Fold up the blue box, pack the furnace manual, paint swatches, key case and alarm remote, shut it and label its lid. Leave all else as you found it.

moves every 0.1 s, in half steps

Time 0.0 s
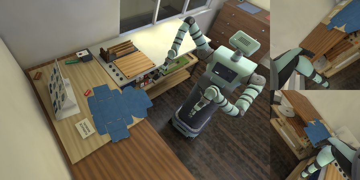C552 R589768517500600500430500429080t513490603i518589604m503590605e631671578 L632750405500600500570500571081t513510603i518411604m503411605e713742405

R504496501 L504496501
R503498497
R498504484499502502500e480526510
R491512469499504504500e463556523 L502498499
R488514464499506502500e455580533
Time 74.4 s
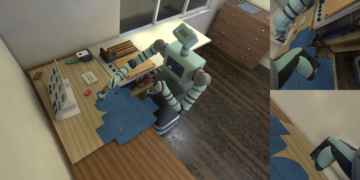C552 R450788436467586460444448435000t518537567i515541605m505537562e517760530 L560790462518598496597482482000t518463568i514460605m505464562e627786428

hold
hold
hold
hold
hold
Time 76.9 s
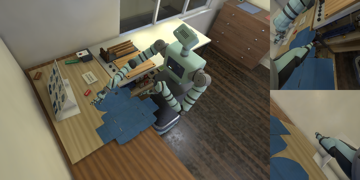C552 R450788436467586461444449435025t549585564i522620583m503627588e516760531 L560791462517598497597482482025t547413563i523380581m503371586e627786429

Rt496503498i501503496
R525500501502500499500t497501500i501502498 L512500492499498504500
R573504502506498498500t498501500i501502497 L537510475498492513500
R609508504508498498500 L554516462497488520500
R622508505510498497500 L561518458495486520500
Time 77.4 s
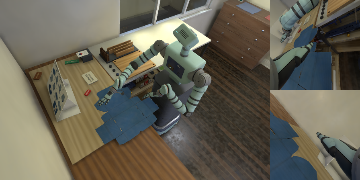C552 R467790437468588464444452432024t547587563i523621581m504628586e521768536 L568793456507600496599493488025t547413563i522380581m503371586e639788428

R621510503510498497500 L558520456495486520500
R619512503509498495500 L556522457495486520500
R607510503509498495500i500500501 L545514468497490520500e610514564
R586508503508498498500 L533508476496494516500e577544682
R570506503506498498500 L526510480496492509500e522538752
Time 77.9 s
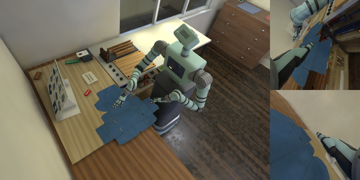C552 R495793438471591470444459428025t547587563i523621581m504628586e535781538 L580798446490599493599510498025t547413563i522380581m503371586e669793444

R562504505505498496500 L518510489496494501500e481512705
R543502504 Le477498594
R520502498
hold
hold
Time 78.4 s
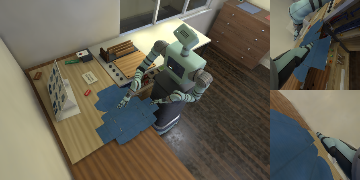C552 R503794438472592472444461427024t547587563i523621582m504628586e540784538 L581799445491599492600510500025t547413563i522380581m503371586e666794471

hold
hold
L501496504
R499498502 L499496504
hold
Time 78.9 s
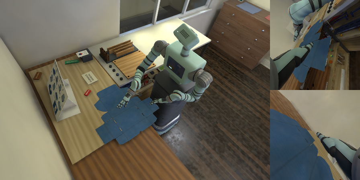C552 R502794438472592472444461427024t547587563i523621582m504628586e540784538 L581799445490599492600510500025t547413563i522380581m503371586e666794471

hold
R502496501 L502498501
R502498501e495494504 L502500501
R502500501e497486505 Le510488497
Re504476505 Le516476498
Re508468506 Le520468496
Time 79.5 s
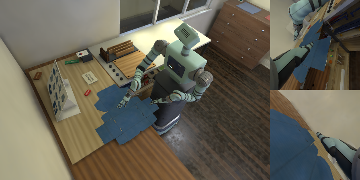C552 R502794438472592472444461427024t547587563i523621582m504628586e540781539 L581799445490599492600510500025t547413563i522380581m503371586e668791471

Re508466506 Le520466496
R502498501e507468504 Le518468497
R501496502e505474503 L500498500e512474497
Re502484501 L500496500e508484498
hold
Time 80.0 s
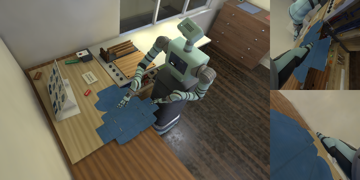C552 R502794439472592472444461427024t547587563i523621582m504628586e541773540 L581799445490599492600510500025t547413563i522380581m503371586e672784470

L502498501
hold
hold
hold
Re476486505
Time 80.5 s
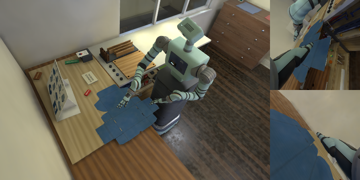C552 R502794438472592472444461427024t547587563i523621582m504628586e541773540 L581799445490599492600510500025t547413563i522380581m503371586e672784470

Re449468510
Re437456512
Re434448508
Re437442503
Re452450499
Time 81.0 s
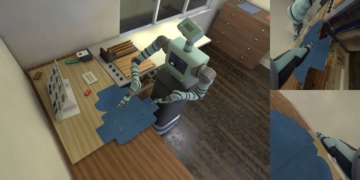C552 R502794439472592472444460427024t547587563i523621582m504628586e526761543 L581799445490599492600510500025t547413563i522380581m503371586e672784470

hold
hold
hold
R552502502504498499500 L529508479499492511500e560486468
R603510504510498497500e532532489 L556520457496486522500e610468464
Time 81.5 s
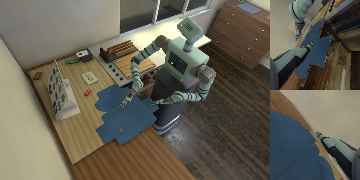C552 R510795439473593474444463426024t547587563i523621582m504628586e524760542 L584801442486599490599515504025t547413563i522380581m503371586e677782467

R621508503510498497500e541538484 L569524449495484526500
R621508501510498497500e550540479 L569524449495484526500
R617510502510498497500e557540475 L567524450494484524500
R607512505510498497500e558536477 L560524454494484523500
R566506504 L538514473496490514500
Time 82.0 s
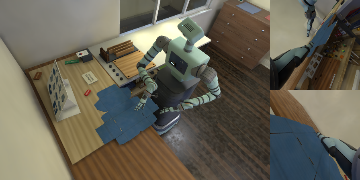C552 R539798440476595481445470422024t547587563i523621582m504628586e538771537 L600807429467593484592535516025t547413563i522380581m503371586e703769466

L514502492497496505500
R502498501
hold
hold
hold
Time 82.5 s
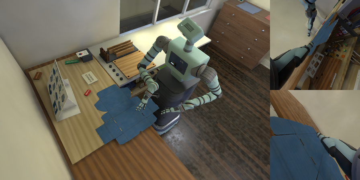C552 R542799440476595482445471422024t547587563i523621582m504628586e540772537 L602808428466592482591537517025t547413563i522380581m503371586e705768467

R501524502 L501508504
R501552502 L501522504
R501560502 L501526504
R501556502e501502502 L502524506
R501540502 L502524506
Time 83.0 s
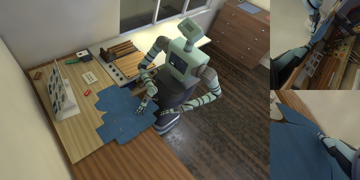C552 R542813440476595482445471422024t547587563i523621582m504628586e541773537 L602814429466592482591537517025t547413563i522380581m503371586e705768467

R501524502 L499524502
R501518502 L493522498
R501514502i500498502m500499501 L490518493
R499510502i500497503m500499501 L492508494
Ri500498502m500497504
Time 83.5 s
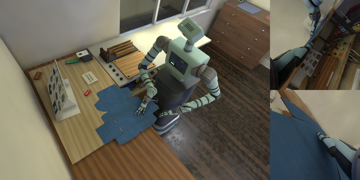C552 R542816440475595480445469422027t547587562i522623578m503631582e542773538 L600819428465592482591538517025t547413563i522380581m503371586e702770465

R499506502i501497503m500496505
hold
hold
Ri501495506m500496506
L500498500
Rt501499501 L498500499
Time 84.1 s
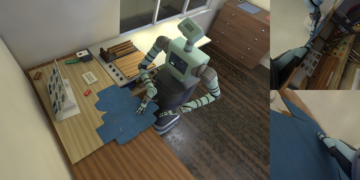C552 R542816440475595480445469422027t547588562i522623578m503632583e542773538 L600819428466592482591537517025t547413563i522380581m503371586e702770465

Ri501496505m501494507
Ri501495505
Rt500499501i501495506 L500496500
hold
Rm500494507 L490498494
Ri500494507 L474500482
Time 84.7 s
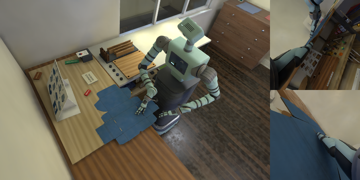C552 R542816440475595479445468422027t547587563i523622579m504631583e542773538 L599820426466592482591537517025t547413563i522380581m503371586e701771464

Ri500493508 L460498468
Rm500493507 L451498458500502500500
Ri501492508 L448498455500504500500
Rt500501500 L448496455500504500500
Ri501492508 L446496455500504500500
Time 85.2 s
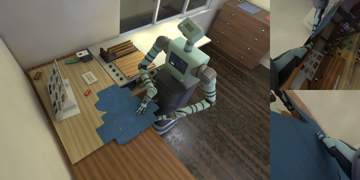C552 R542816440474594479445468422026t547587563i522621580m503630584e542773538 L585820415465592483592537515025t547413563i522380581m503372586e690777451

Rm501493507 L446496455500506500500
L458492462496506499500m501499499
Ri501492509 L482488474487506498500m501499498
Rm501493508 L498484484480508497500m500499498
L502480487480512497500
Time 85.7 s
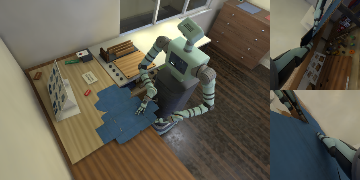C552 R542816440474594479445468423026t547587563i523621580m504630584e542773538 L578818406466591476593536504024t547413563i522380581m504373587e683777439

L499480484485514498500
Ri500491509 L492480479487516498500
Rm500492508 L489478476489518497500
L490474480491518496500m497497497
L489468484496518495500e493464440
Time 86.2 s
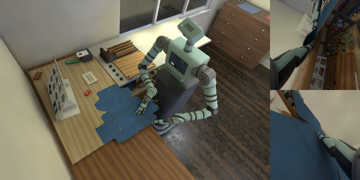C552 R542816439474594479445468423025t547587563i522621581m503629585e542773538 L577814400465589472593532485024t547413563i522380581m505373588e684770425

Rm501492508 L487464491505518495500m497496496
L486464496512516492500m497496495
Ri501491509 L485466498516512489500
L487468504518508491500m498496495
Rm502492509 L489470512520504490500i499498497m499497496
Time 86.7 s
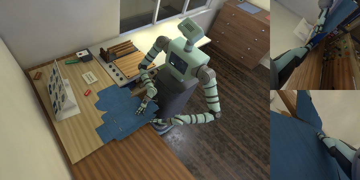C552 R542816439474594479445468423025t547587563i522621581m503629585e542773538 L573806399470595487594526477024t547413563i523382584m502371585e679759409

Ri502491509 L488470518520500490500i499497497m500497496
L490472524520498490500i499496496
L489474528520496488500m501498497
Rm502491509 L482472532516496489500t499499500i501497496
L474472541511496487500i502496494m502499499
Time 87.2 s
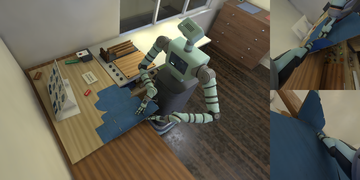C552 R542816440474594479445468423025t547587563i522621581m503629586e542773538 L570800406482598501597518484024t547413563i520384586m502369583e674756404

Ri501490509 L467476551503498482500t500500499m502499498
Rm502491508 L460488555498500480500t501500500i503494493m502499499
R501508504507498496500m502492508 L458502556498500480500t501500500i504492491m500502503
Ri502491508m502492507 L482504526500502492500i505493492m500503504
R502510506 L525498472502502514500
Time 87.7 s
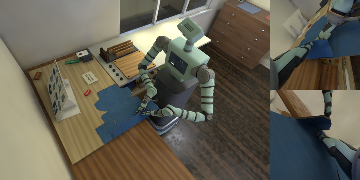C552 R541815440474594479446468423024t547587563i523620581m504629586e542773538 L564799415493600501598507484027t547413562i522376577m504370585e661758402

Ri501490509 L551504438497504528500t501500500i505497496e585488507
Rm501492508 L549522432488506530500t499500500i503500501
Rm501491509 L536532444480508524500t501500500
L520528461476506517500i500503504
L509518479480504512500i498503504
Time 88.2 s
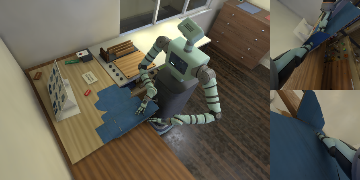C552 R542816440474594479445468423025t547587563i522620581m504629585e542773538 L573805399470595489593526476027t548413562i525377578m504371586e678756405

Ri501489510 L502508493t499500500i497503504
Li498502503
Rm502491509
hold
R502492506 L506480507506494498500
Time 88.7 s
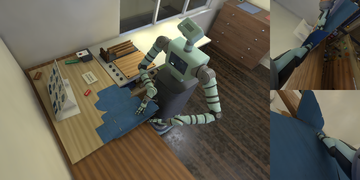C552 R542815440474594479446468422024t547587563i522620582m504628586e542773538 L573805399469594487593527476025t547413562i523379581m504371586e679757406

R503460510i501489511 L515450517517484495500
R508446527503498497500m501493507e487496520 L513434530523478493500i500500499
R513456554502494499500i500501500m499502498e484498546 L499436542521474494500
R515476575501492502500i499509492m498507493e488502566 L472456554514472498500i500500499
R517490581499494502500i499510491m499508492e490500574 L441484564502472501500i500500501
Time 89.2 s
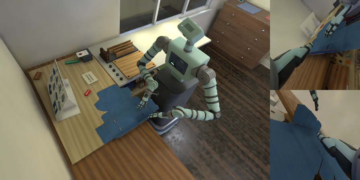C552 R545806452475595479449469420021t547587563i523616586m504625589e539773548 L571792409475597496597526502025t547413562i523379581m504371586e679760409

R517496581499494502500m499505495 L422502568495474504500i500500501
R517500581499492502500i500502497 L418512569493476504500
R519500582499492502500i500502497 L424526567493478504500i500500499
R519500582499494502500i500501498 L435546564492480502500i500501500
R519500580497494503500i500500499e492476575 L449566560494484502500
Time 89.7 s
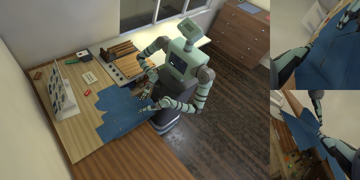C552 R549806474475594475455466417025t546587563i523621581m504629586e538771569 L551801426474596486593528522025t547413562i522381584m504371586e657780431

R519500582497492503500 L461582553498488501500i500501500
R519500580499492502500 L477574538498492501500i500501500
R518504578499494502500 L493548519i500497496
R515518568499494502500i500500501 L500528506
R508540552500494500500e501476539 L502522501
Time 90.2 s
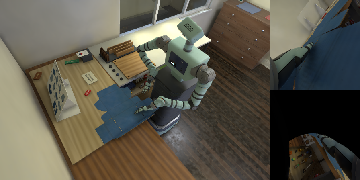C552 R553809494475592471462463415025t546587563i523620581m503629586e538762590 L546815433474595483592530526025t547413562i521380582m504371585e652784443

R492552523500496500500e495488512 L502522499i501498497
R471550492e490502486 L501524498
R469534480e490506478 L501524498i502501500
R484514488i500500499e494504487 Lt501500500i502503503m500502503
R495500495 Li503504503
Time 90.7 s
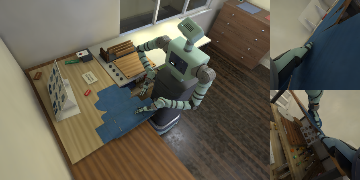C552 R549819494475592471463463415024t547587563i522620582m503629586e536762589 L546817433471594483591533526028t547412561i521376578m503368581e654784443

Lt501501502i503504504m500504505
Lt500501503i503505504m500506507
Li504505504m500506507
Ri500500501 Li504505504
R499500496 Li504506505m500506507
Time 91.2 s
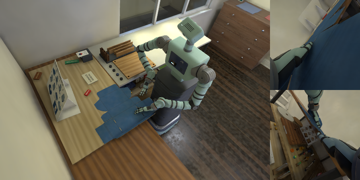C552 R549819494475592471463463415024t547587563i523620581m503629586e536762589 L546817433471594483591533526027t547412561i522377577m504368581e654784443

Lt499502503i503506506m500507508
R497498497 Lt499502504m500507509
Li503506507m500508509
Ri500500499 Lt499502505i503506508m500509510
Li503506508m500510510
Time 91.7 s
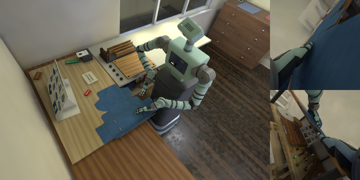C552 R548819493475592471463463415024t547587563i522620582m503629586e536762588 L546817433471594483591533526027t547412562i522378578m504369583e654784443

R487500489 Li503507508m500509510
R470502475 Lt499502504m500510510
R455500465 Lt500503504
R447498459500498500500i500500501e465486466 Li503507508m500510511
R442498458500496500500 Lt499502504
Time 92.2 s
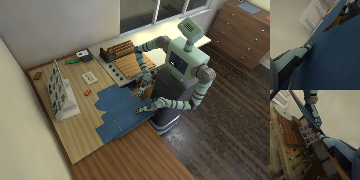C552 R539820486475592471463463415024t547587563i523620581m503628586e531760583 L546816433470594483591533526027t547413563i522378579m503370584e654784443

R440498457500494500500 Lm500511511
R442498458 Li504507507m500510510
R443496460500496500500m500501499e469482465 Li504507508
R457492473504494505500i500500499 Lt500502504m501511511
R475486493506492515500m500501499 Li504508508
